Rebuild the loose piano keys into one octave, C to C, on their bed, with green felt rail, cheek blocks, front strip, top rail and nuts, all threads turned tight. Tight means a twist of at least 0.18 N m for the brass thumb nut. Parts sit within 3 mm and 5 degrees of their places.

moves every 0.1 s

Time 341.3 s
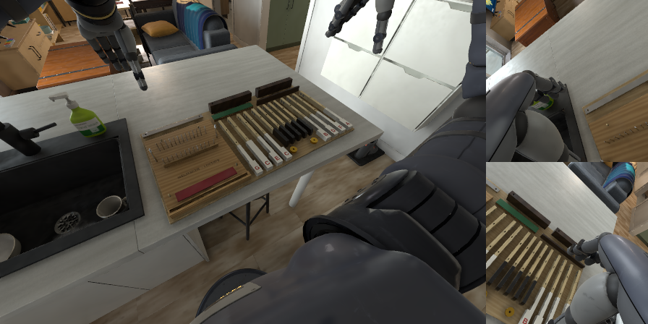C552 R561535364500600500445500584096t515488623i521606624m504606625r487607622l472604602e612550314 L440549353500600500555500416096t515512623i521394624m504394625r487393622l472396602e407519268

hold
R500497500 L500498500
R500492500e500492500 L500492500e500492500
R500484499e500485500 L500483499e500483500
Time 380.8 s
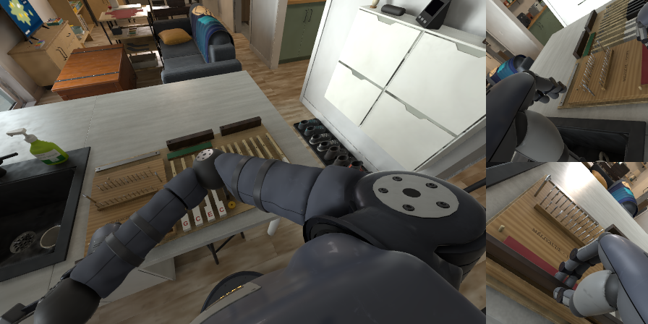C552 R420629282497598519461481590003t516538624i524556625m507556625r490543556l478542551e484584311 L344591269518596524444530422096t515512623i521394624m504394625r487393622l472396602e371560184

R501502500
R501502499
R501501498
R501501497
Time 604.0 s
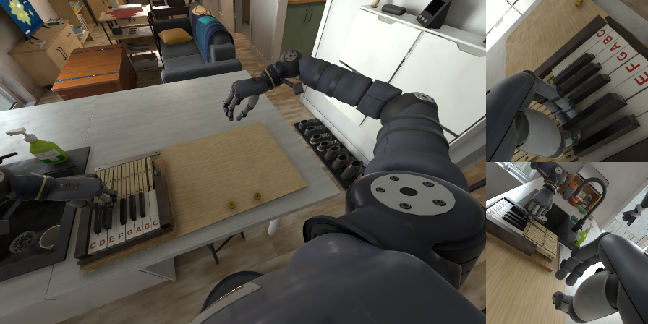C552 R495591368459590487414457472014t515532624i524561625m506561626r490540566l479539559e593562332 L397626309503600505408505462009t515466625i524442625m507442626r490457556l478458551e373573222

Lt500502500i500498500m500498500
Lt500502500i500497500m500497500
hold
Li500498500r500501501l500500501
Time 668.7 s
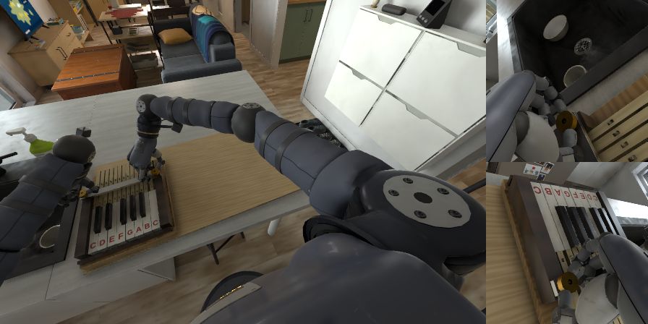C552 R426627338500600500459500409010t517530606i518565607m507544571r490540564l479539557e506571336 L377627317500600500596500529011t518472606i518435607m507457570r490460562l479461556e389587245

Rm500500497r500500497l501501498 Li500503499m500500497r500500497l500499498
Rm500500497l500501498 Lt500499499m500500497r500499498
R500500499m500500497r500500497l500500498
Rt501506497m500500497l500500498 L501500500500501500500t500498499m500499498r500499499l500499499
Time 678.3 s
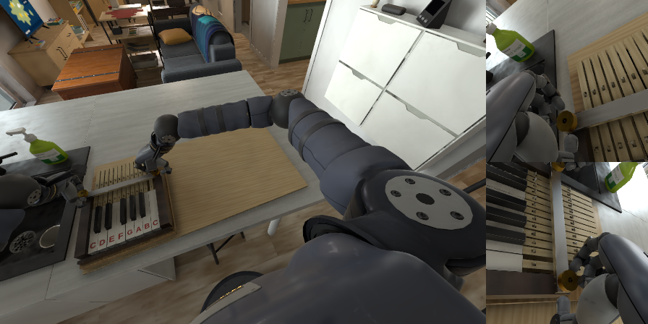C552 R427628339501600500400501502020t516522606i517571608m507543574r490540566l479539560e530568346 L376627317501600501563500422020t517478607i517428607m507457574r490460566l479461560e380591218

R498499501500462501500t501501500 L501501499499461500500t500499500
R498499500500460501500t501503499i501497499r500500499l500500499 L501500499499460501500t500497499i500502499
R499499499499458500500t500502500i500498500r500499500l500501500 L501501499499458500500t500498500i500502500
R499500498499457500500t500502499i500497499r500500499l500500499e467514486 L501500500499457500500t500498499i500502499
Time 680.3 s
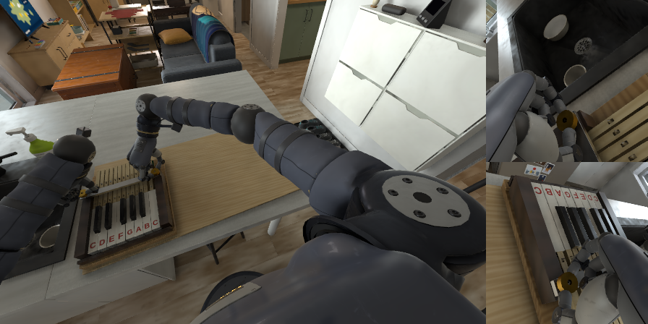C552 R426627338500600500460500408010t517529606i517565608m507543566r491540559l479539553e505572336 L377627317500600500596500530009t517470606i518435607m507457569r490460561l479461555e388587245

R501501501500507500500 L499501500500507500500m500500497l500500498
R501501501500515500500 L499501500500515500500m500500497r500499497l500499498
R502501502500526500500m500501499r499501499l500501499 L499501500500527500500e485495478
R501501502500537500500 L498501500500538500500m500499498l500499498
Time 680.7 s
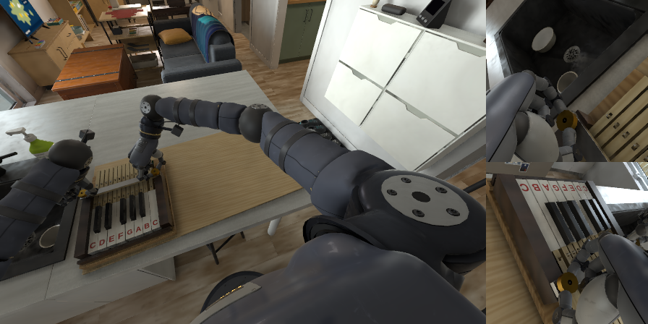C552 R426627338500600501442501419010t516530606i517565608m507544563r490541557l479541552e512573339 L377627317500600500600500508009t517470606i518435607m507457565r490459558l479460552e385586240

R502501502500543500500 L498501500500544500500m500499498r500499499
R502501502500544501500m500501500r500502499l500501500e538497513 L498501501500545500500
R502501502500543501500 L498501501500544500500
R502501501499542501500e522496506 L498501501500542500500m500499499r499499499l500499500e486488467
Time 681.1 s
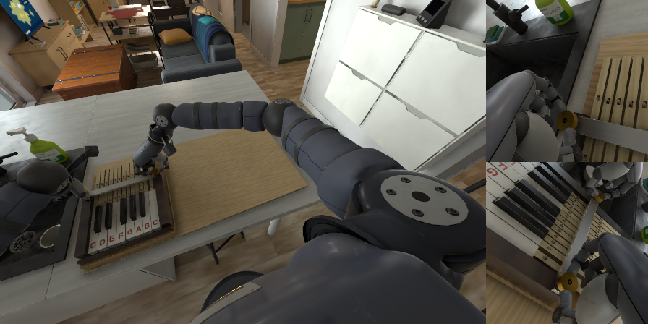C552 R426627339501600501405501468010t517530606i517565608m507545563r490543556l478542551e526573344 L376627317500600499585500447010t518470606i518435607m507456563r490458557l478459551e377583225

R502501501499540501500 L499501501501540500500
R502501501500540501500 L499501501501541500500
R502501501500541500500 L499501502500543500500e491484481
R502501501500543501500 L499501502500543500500
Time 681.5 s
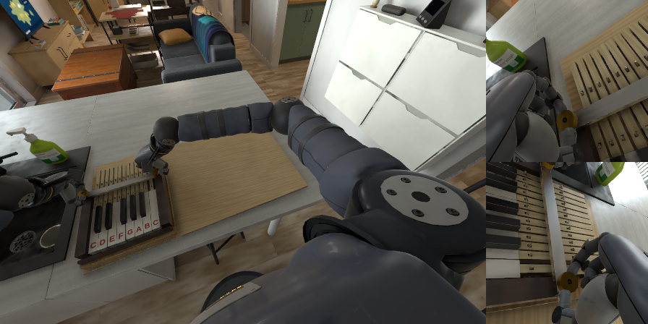C552 R427627339501600500403501526010t517530606i517565608m507545563r490543556l478542551e530573345 L376627317500600499540499408010t518470606i518435607m507455562r490458556l478458551e373577216

R501501501500542501500 L500501502500542499500
R501501501500540500500 L500501502501541499500
R501501501501539500500 L500501502501541499500
R501501500501540500500 L500501502500541500500
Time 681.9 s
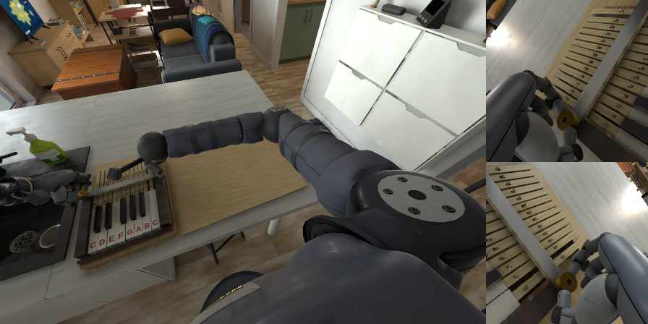C552 R427627339500600500435500576010t518529606i518564608m507545563r490543556l478542551e522578341 L375627318500600500480499402010t518470606i518435607m507455562r490458556l478458551e372574216

R501501500500542500500e468507485 L501501502500543500500
R500501501500543500500i501493497 L501501502500544499500
R500501501500542499500 L501501502500544499500
R500501501500538499500t501504498i501496498 L502501502501540500500t500495498i501504499
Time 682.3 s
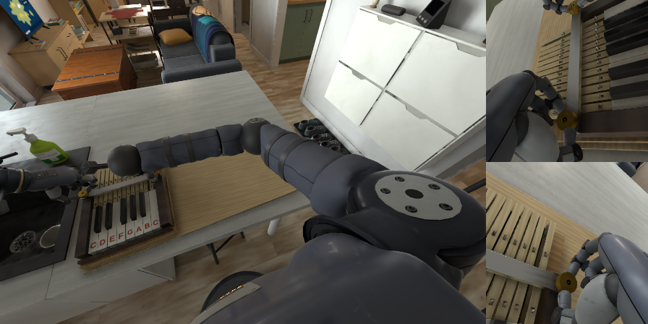C552 R427627338500600500491500600010t517529606i518564608m507545563r490543556l478542551e508582334 L376627318500600500426500432010t518470606i518435607m507455562r490458556l478458551e376576229

R500501501501528500500t500501500i500499500 L502501502501529500500t500499500i500501500
R501501501501515500500t501499500i500501500 L501501501500515500500t500501500i500499500
R501501502500498500500t501497500i500502500e501496503 L501500501499499501500t500503501i500497500
R500501502499483500500t500496500i499504500 L500500501499483501500t500504500i500496499
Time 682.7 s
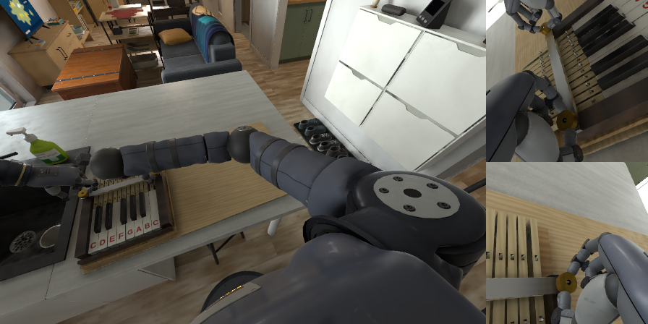C552 R428627338500600500514500599013t517528606i518565608m507545563r490543556l478542551e503583330 L376627318500600500412500452012t518471606i518433607m507455562r490458556l478458551e378575236

R500500502500469500500t499495501i499506500m500500501r500500501l500500501 L499501500500468501500t499506500i499495500m500500501r500500501l500500501e488502465
R500500501500460500500t499494501m500499505r500499502l501498503 L499500499500459500500t499505500i499497500m500501505r500500503l501502503
R501499500500457500500t499495500m500500506r500498506l501497504 L500499498500457500500m500502507r500501503l500501503
R500499500499457500500t500499499m500500506r500499504l500499504e534490518 L501499498501457500500m500502508r500502506l501502505
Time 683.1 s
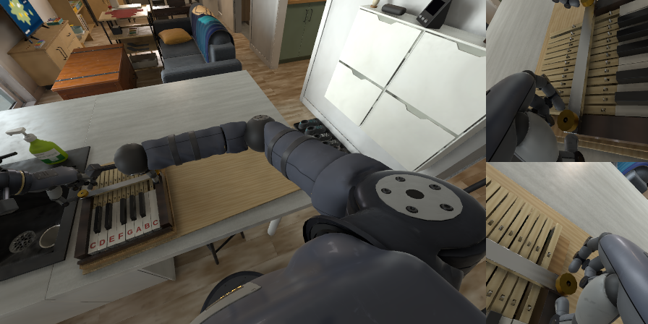C552 R428627339500600501464500593022t517521607i517571608m507544567r490541559l479540554e515580338 L376627318500600499449499414020t517478607i517429607m507456567r490458559l478460553e374575222

R500500500499458500500m500500505l500499503 L501500499501458500500m500500506l500500503
R500500500499459500500t500502500m500499505r500500502 L501500499501459500500m500500504r500501505l500500503e500507483
R499499500500459501500l500500502 L501500499500459500500r500500502l500500502e507524490
R499499500500458501500t500501500r500500502 L500500499500459500500r500500502e513535498
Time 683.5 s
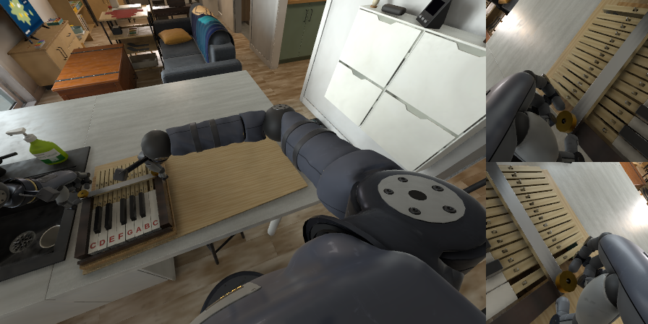C552 R427628339501600501418501557021t517522607i517571608m507544574r490541563l478539557e526576343 L376627317500600499507499400020t517478607i517429607m507457573r490460565l478460558e373579214

R499500499499458501500r500500502l501500502e514482509 L499500500500458500500m500500501l501500501e517537507
R499499500499458501500r500500502 L499500499500457500500l501500501
R499498501499459501500 L500501499500458500500
R498498500499460501500r500499501l500500501 L501500499499459501500
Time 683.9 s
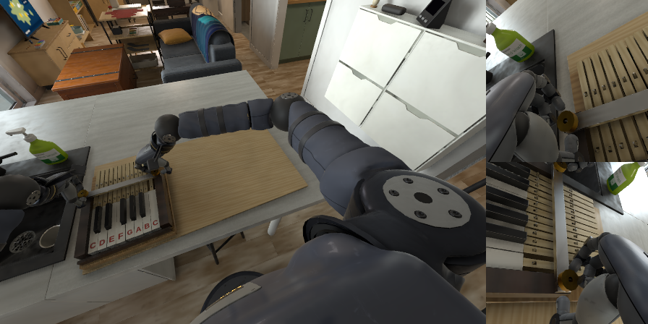C552 R427628339502600500400502500020t517522606i517571608m507544574r490541565l479539559e530570345 L376627317501600501563500422020t517478607i517429607m507457574r490460566l479460559e379590218

R498498500499461501500i500499500r500499501 L501501499499459500500t500499500l500501501
R499500500500460501500t500503500i500497499m500500499l500500499 L501501500499458500500t500497499i500502500m500500499l500501500
R499500500500458501500t500501500i500499500m499500500l501500500 L501501500498457500500t500499500i500500501m499500500
R498500499500457500500t500503499i500497499 L502500500498456500500t500497499i500503500m500500499
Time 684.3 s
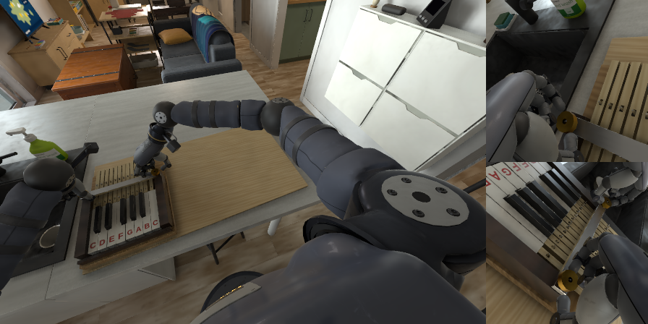C552 R427627339500600500417501444018t517524606i517569608m506544574r490540566l479539559e522573343 L376627317500600501596500473018t517476606i517430607m506457574r490460566l478461559e386595231

R498499499500457500500t500501500i500500501m500500501l500500501 L502501499499456500500t500501500i500500501m500500501
R499499499500464500500t501504500i501495500 L503501500499464500500t500498499i500503499m500499500e509488532
R500499499500475500500i500499500 L502500500498475500500t500498500i500503500m500500501l500500501e492470522
R500500499500486500500t501503500i500500499 L500499499499485500500t501496500i501505500e489472512
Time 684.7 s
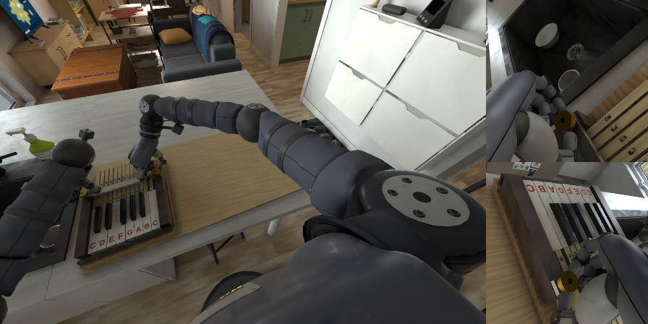C552 R426627338500600500455500411013t517527606i517567608m506544574r490540566l479539560e508572337 L377627317500600501597500524015t517475606i517432607m506456574r490460566l478461559e390591244

R501500500t500502500 L500499498t501496501i501505501
Rt500502500i500501500 Li500502500
Rt500502500 Lt499500500
Rt500502500 L500500500499500500500t500498498i501504497m500500498r500500498l501499498
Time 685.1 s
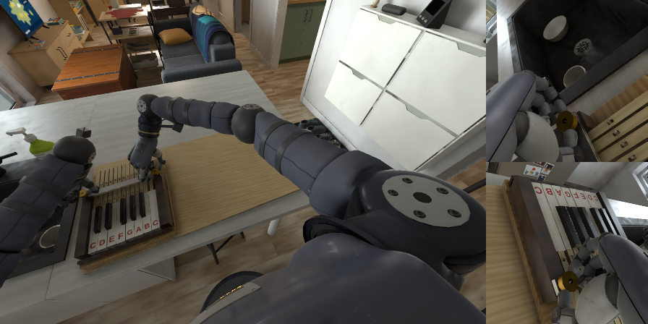C552 R426627338500600500460500408011t518530606i517569608m506544574r490540566l479539560e506572336 L377627317500600501596500529012t518472607i517434608m506457575r490460566l478461560e388588245

Rt500502500 Lt500495497i502508496m500500497r500500497
Rt500502500 L501500500t500494497m500500497l501499497
Rt500500499i500497499m500500499l500500499 Lt500493497i501508497m500500497r500500497
Rt500503498i501494498m500500497r500500498l500500497 Lt500493498m500500497r500500497l501500498
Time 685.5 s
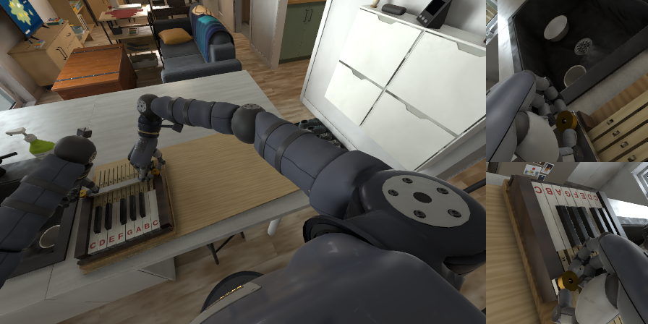C552 R426627339500600500460500409010t518531606i517568608m506544574r490540566l479539560e506572336 L377627317500600500596500530010t518472606i518436607m506457571r490460563l479460557e389588245

R500500499t500505497i501492497r500500497l501500497 L501499500m500500497r500500497l500500498
Rm500500497r500500497 L502499500m500500497r500500497l500500498
R500500500t501506498m500500497r500500497l501501497
Rt501507498i501494498m500500497r500500497 Lm500500497r500499497l500499498
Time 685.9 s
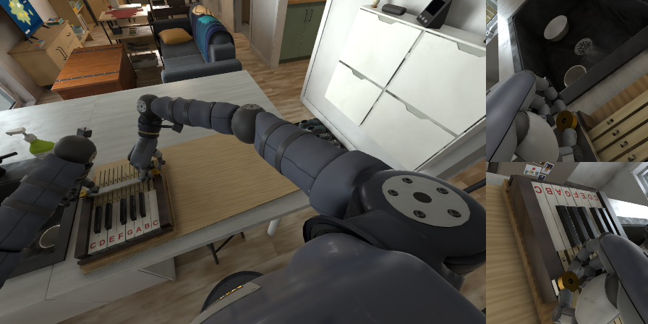C552 R426627338500600500460500409009t518531605i517566607m506544570r490540562l479539556e506572336 L377627317500600500596500530010t517471606i518435608m506457567r490460559l479460554e389588245

Rm500500497r500500497l500500498
R500500499500501500500m500500497r500500497l500500498 L501499500500501500500m500500497l500499498
R500500499500508500500 L501500500500508500500
R500500499500517500500m500500497r500501498l500501498 L501500500500517500500m500499498r500499499l500499498e489496486
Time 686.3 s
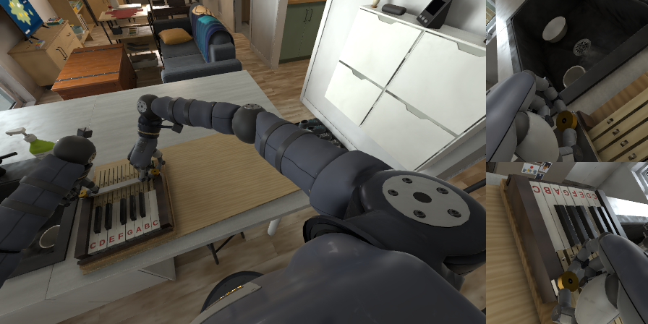C552 R426627338500600500456500410009t518531606i518566607m506544567r490540559l479540553e507572336 L377627317500600500597500525010t517471606i518435608m506457564r490459557l478459552e388588244

R501500500500529500500e533502515 L500500499500530500500
R501500500500539500500 L500500500500540500500
R501500500500543500500i501494498m500501498r499501499l500501499 L500500500500543500500t501494497m500499500r500498499
R501500500500542501500 L500500500500541500500
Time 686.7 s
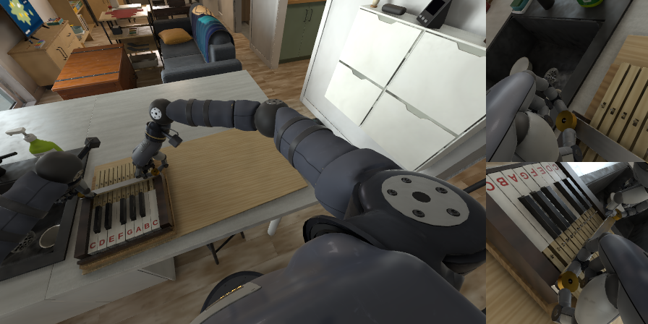C552 R426627339501600500417501444009t518531606i518566607m506544564r490541557l479541552e522572343 L376627317500600499597500474010t517471606i518435608m506455563r490458556l478458551e380585232

R501500500500541501500 L500500500501540499500
R501500500500540501500r500501499 L500500500501540499500e486487468
R500500500500539500500e510495503 L500500501501539500500
R500500500499539500500 L500500501500538500500
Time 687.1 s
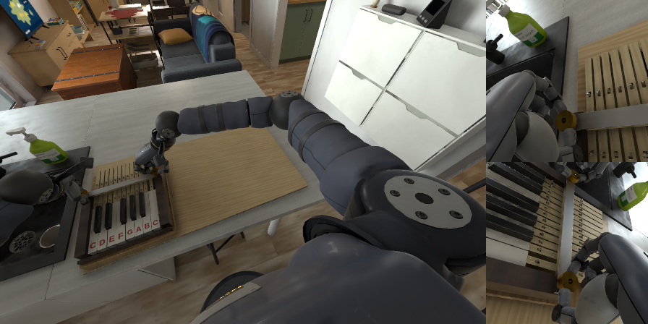C552 R427627339500600501400500499009t518531606i518565607m506545563r490542556l478542551e530569345 L376627317500600500566500425011t517471606i518435608m506455563r490457556l478458551e375580219

R501500500499540500500 L500500501500540500500
R501500501500542500500 L500500501500542499500e493485487
R500500501501543500500 L500500501501542499500t501495498
R500500501501542500500 L500499501501541500500t501494498
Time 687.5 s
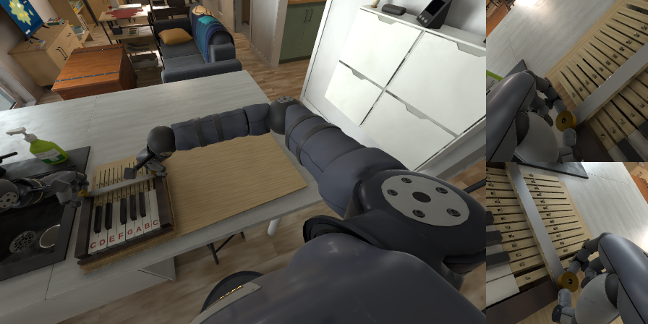C552 R427627338500600500417500555009t518531606i518565607m506545563r490542556l478542551e527573344 L376627317500600499512499401011t517471606i518435608m506455563r490457556l478458551e372575214

R500500501500542500500 L500500502501540500500t501494497
R500500501500543499500e468507487 L500500502500541500500
R501500501500544499500 L501500502500543500500
R501500501500544499500 L501500502500544500500
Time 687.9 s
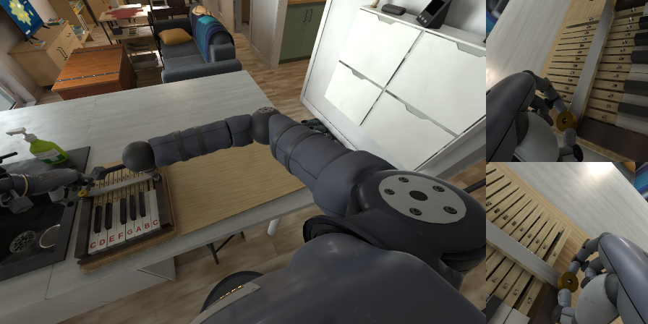C552 R427627338499600500464500593009t518531606i518565607m506545563r490542556l478542551e515577339 L376627318500600500453499412011t518471606i518436608m506455563r490457556l478458551e373575220

R501500501500544499500 L502500502500544500500
R501500501500542499500t501505498i501496498e465505478 L502499501500541500500t500495498i501506498
R501500501500531499500t500502499i500499499 L502499501500531499500t500499499i500502499
R501500501500518498500t500499500i500501500e484493492 L502499501500518500500t500501500i500499500
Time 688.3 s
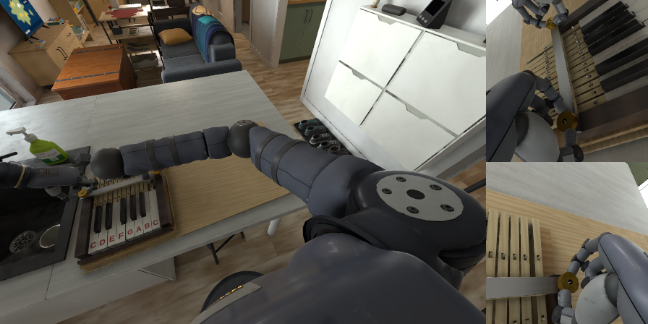C552 R427627338499600501519500598010t517530606i518565607m506545563r490542556l478542551e502580331 L376627318501600501413501450011t518471607i518435608m506455563r490457556l478458551e378575235

R502500501500501499500t500498500i499503500 L501499500499501500500t499502500i500498500
R502500502500485499500t500497500i499504500e510490511 L501500500499486500500t499504501i500497500
R502500502499470499500t500495500i500504500m500500501 L500500500499471501500t499504499i500495499m500500501
R501500501499460499500t500494500i500503500m500499505r500498503l500498504 L499500499499461501500t499505500i499495500m500501505r500501502l500501501e488500459
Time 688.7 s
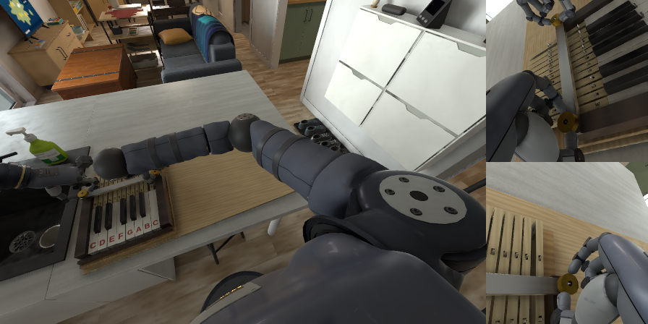C552 R427627338499600501501499600016t517526606i517570607m506545563r490542556l478542551e505576334 L376627318500600500423500436017t518475607i517432608m506455563r490457556l478458551e376576230

R501500501499455499500m500500506r500498506l500499503 L499500498500457500500t499503500m500502507r500502506l501502505
R501500500500454499500m500500506r500499505l501498506 L500500498501456500500t499501500m500501507r500502504l501503505
R501501501500455500500m500500506r500500503l501499504 L501500498501457500500m500500506r500502506l501501506
R500500501499456500500m500499505r500500502l501499504 L501500499500459500500r500501505e498502481
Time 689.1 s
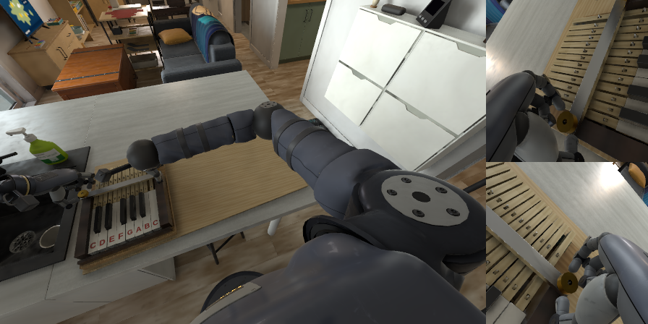C552 R427628338500600501440499580021t517522606i517571607m506544571r490540562l479539557e520573342 L376627318500600500475500403021t517478607i517428608m506457572r490459561l479461556e372574216

R500500502499457500500r500500502l500500502 L501500499500460500500e504516490
R500500501499458500500r500500502 L500500499500460500500m500500501l500500502e509527496
R500500501499459500500r500500502l500500501 L500500499500460500500r500500501e513532504
R499499501500459500500r500500502 L499500499500460500500
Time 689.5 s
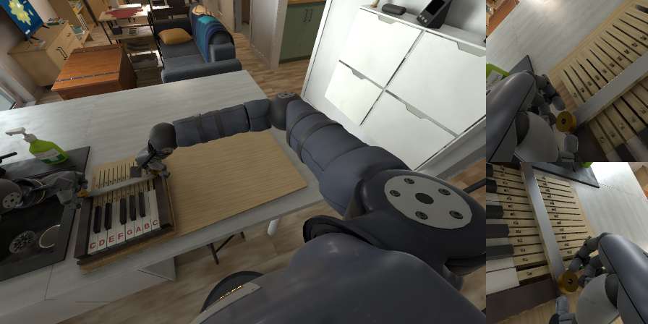C552 R427627338501600500405501530020t517522606i517571607m506543574r490540565l479539559e529569345 L376627317500600500533500405021t516478607i517428608m506456574r490460565l479461559e375583214

R499499501500461501500 L500500499500461500500
R499500501499462501500 L500500500500463500500
R499500501499463500500t500501500 L501501499499464500500t500499500i500501500
R499500500499461500500t500503499i500497499r500500499l500500499 L501501499498463500500t500497499i500503499
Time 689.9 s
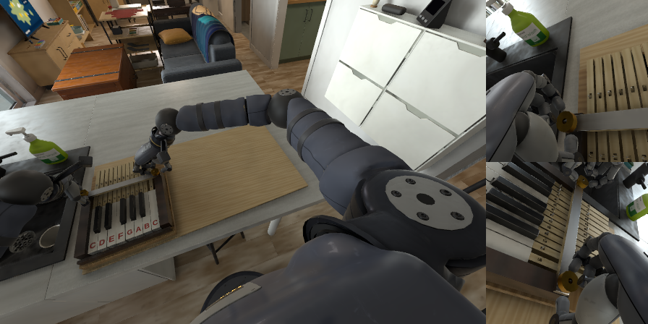C552 R427627339501600501403501475020t517522606i517571607m506543574r490540566l479539560e528568345 L376627317501600501577500436020t516478606i517429608m506456574r490460566l479461559e380590221

R499499500500459500500t500502500i500498500r500500501l501500500e476517489 L501501499498460500500t500498500i500502500
R499500499500457500500t500503500i500498500r500500499 L501501500499459500500t500497499i500503499
R499501499500457500500t499500500r500500501 L501501500499459500500t500501500i500501500
R499500499500461500500t500503499i501497499m500500499r500500499l500500499 L502500499498463500500t500498500i500503499m500500499r500500499l500500499
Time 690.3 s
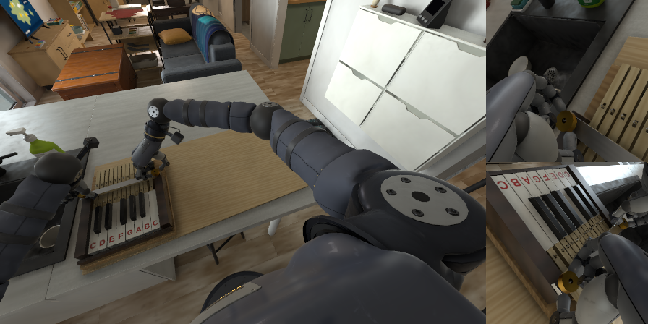C552 R426628338500600500436500424016t517525606i517569607m506543574r490540566l479539559e515574340 L376627317500600502599500490016t516475606i517432607m506456574r490460566l479461560e387594235

R499499499500472500500t500503500i500496500m500500501r500500501l499500500 L502500499498473500500t501497501i501505501m500500501r500500501l501500500
R500499500500484500500t500503501i500496501m500500501 L501500499499484500500r500500501
R501499500500493500500t501503501i500502501l500500501 L501500499499493500500t501496500i500499500m500500501l500500501
Rt501503500i500502500
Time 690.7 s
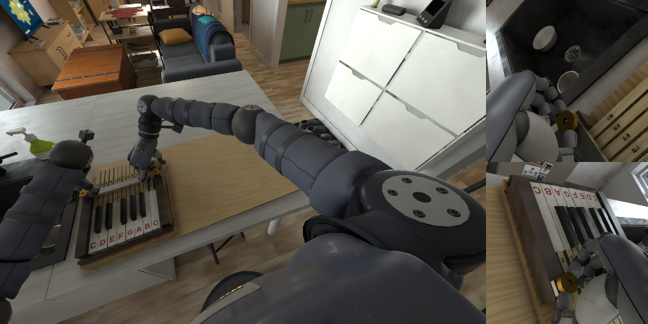C552 R426627338500600500460499409012t517528607i517567608m506543574r490540567l478539560e506572336 L377627317500600501598500517012t517472607i518435608m506456575r490460566l479461560e392595242

Rt500500499i500497499r500500499l501500500 Lt500497500
Rt500502498i501493498m500500498r500500498l500500498 Lt500500499i500504499m500500499r500500499l500500499
Rt500505498i501491497m500500497r500500497l501500497 Lt500498498i501507498m500500497r500500497l500500498
Rt501506498m500500497r500500497 Lt501495497i502510497l501500497
